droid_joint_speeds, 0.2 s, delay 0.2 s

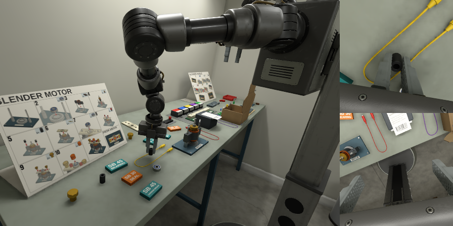R joints 142 12 -118 128 -46 31 -154, 376 -94 429, 0 0 -100, 0 -100 0, 110. L joints 75 61 -121 107 -49 -19 82, 372 426 37, 0 0 -100, -76 -65 0, 16. Torso joints 915. Base. Camera -152 878 447, 66 -68 -32, -68 -72 11

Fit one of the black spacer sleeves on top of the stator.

[0.00, -0.01, 0.01, 0.01, 0.00, -0.01, 0.02, 0.00, 0.29, -0.46, 0.10, 0.26, -0.39, 0.06, 0.46, 1.00, 0.004, 0.000, 0.000, 0.00]
